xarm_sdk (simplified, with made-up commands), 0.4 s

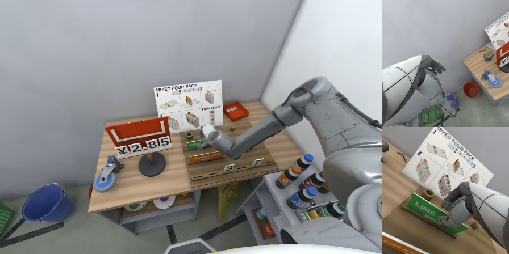R 632 -196 912, 21 1 -98, 98 0 21, 24, tips 15 31 134, 25 71 135, 6 71 136, -12 71 131. L 419 531 1414, 0 0 -100, -100 0 0, 104, tips 9 10 133, 25 -112 135, 7 -113 135, -11 -113 131. Base. Head -12 48. Camera 132 -14 1607, 65 -14 -75, -21 -98 0
right.set_servo_cartesian([631.7, -196.1, 912.4, 167.7, -0.3, 90.1])
right.set_gripper_position(196)
right.move_thumb(15.3, 31.1, 134.4)
right.move_index(24.6, 71.1, 135.4)
right.move_middle(6.4, 71.3, 135.5)
right.move_ring(-11.6, 71.3, 131.4)
left.set_servo_cartesian([418.8, 530.5, 1413.9, 179.9, -0.1, -90.0])
left.set_gripper_position(850)
left.move_thumb(8.8, 9.9, 133.1)
left.move_index(24.9, -112.5, 134.8)
left.move_middle(6.5, -112.6, 135.3)
left.move_ring(-11.3, -113.3, 131.3)
base.move(0.0, 0.0, 0.0)
head.move(-12.0, 48.1)

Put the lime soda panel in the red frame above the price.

right.set_servo_cartesian([631.6, -196.0, 909.6, 167.8, -0.3, 90.1])
right.set_gripper_position(85)
right.move_thumb(16.7, 37.6, 134.4)
right.move_index(24.6, 62.7, 135.4)
right.move_middle(6.4, 63.0, 135.5)
right.move_ring(-11.6, 63.0, 131.4)
left.set_servo_cartesian([418.6, 530.4, 1414.1, 179.9, -0.1, -90.0])
